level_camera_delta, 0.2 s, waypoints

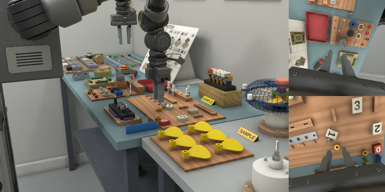R 40 363 1209, 0 100 0, 36 1 -93, 30. L -95 200 1569, 0 100 0, -95 0 -30, 27. Base. Camera 1274, -1 28 96, 100 3 0

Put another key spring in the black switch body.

R500507500500500500500 L500500500 B500500500
